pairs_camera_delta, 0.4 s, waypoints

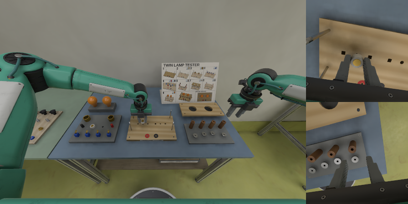R 423 66 536, 0 74 67, 100 4 -5, 38. L -63 112 618, 0 74 67, 100 -1 0, 26. Base. Head 0 42. Camera 552, 0 -74 -67

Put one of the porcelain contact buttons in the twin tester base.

R: position x=+1 y=+0 z=+0 | L: position x=+0 y=+3 z=+4 rotation rx=+0.0 ry=+0.0 rz=+0.1 grip=-10 | base forward=+0 left=+0 turn_left=+0.0 | head pan=-0.2 tilt=+0.0
